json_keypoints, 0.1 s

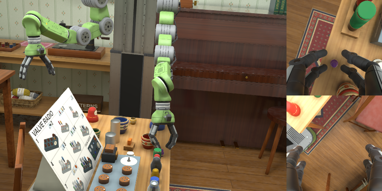R 450 -368 226, 7 9 -99, 75 -66 0, 126, tips 18 -74 147, 18 74 147, -18 74 147, -18 -74 147. L 684 280 57, 30 12 -95, 36 -93 0, 29, tips 18 22 147, 18 -22 147, -18 -22 147, -18 22 147. Base. Camera 2008 366 759, -93 -13 -35, -16 99 6
{"right": {"points": [441.3, -378.7, 344.8, 395.1, -319.7, 226.0, 505.0, -415.9, 225.3], "thumb": [18.4, -73.9, 146.7], "index": [18.4, 73.7, 146.7], "middle": [-18.4, 73.7, 146.7], "ring": [-18.4, -73.7, 146.7]}, "left": {"points": [648.0, 266.2, 170.9, 692.9, 257.8, 57.4, 675.5, 303.1, 57.5], "thumb": [18.4, 22.2, 146.8], "index": [18.4, -22.4, 146.7], "middle": [-18.4, -22.4, 146.7], "ring": [-18.4, 22.2, 146.6]}, "base": [0.0, 0.0, 0.000]}

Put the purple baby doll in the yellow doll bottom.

{"right": {"points": [441.4, -378.6, 344.9, 395.1, -319.6, 226.1, 505.1, -415.8, 225.3], "ring": [-18.4, -73.6, 146.7]}, "left": {"points": [649.5, 266.7, 152.4, 693.1, 263.5, 39.1, 679.6, 298.5, 39.1], "thumb": [18.4, 16.4, 146.9], "index": [18.4, -17.5, 146.7], "middle": [-18.4, -17.5, 146.7], "ring": [-18.4, 17.3, 146.6]}, "base": [0.1, 0.0, 0.000]}
